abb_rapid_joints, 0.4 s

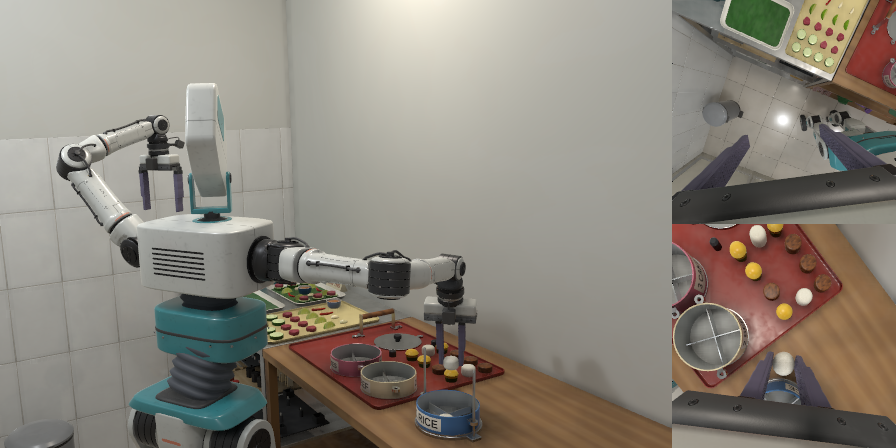R joints 82 107 -90 106 -87 73 -14, 317 -559 927, 15 4 -99, 22 -97 -1, 39. L joints 13 139 11 95 142 -105 12, 299 395 1285, 0 0 -100, 0 -100 0, 128. Torso joints 391. Base. Camera -1226 -1109 1568, 86 49 -17, 49 -87 -3
T_ROB_R: MoveAbsJ [81.9,106.7,-90.1,105.6,-87.2,73.0,-14.5], vmax, fine, tool0;
T_ROB_R: g_MoveTo 38.7;
T_ROB_L: MoveAbsJ [12.8,138.6,10.8,95.5,142.1,-105.4,12.2], vmax, fine, tool0;
T_ROB_L: g_MoveTo 128.0;
Set_torso [390.9];
Set_base [0.0,0.0,0.0];

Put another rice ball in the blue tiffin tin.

T_ROB_R: MoveAbsJ [83.2,119.6,-95.3,109.2,-86.3,70.6,-26.3], vmax, fine, tool0;
T_ROB_R: g_MoveTo 38.2;
T_ROB_L: MoveAbsJ [12.9,138.3,10.6,96.1,141.9,-105.0,12.4], vmax, fine, tool0;
Set_torso [394.0];
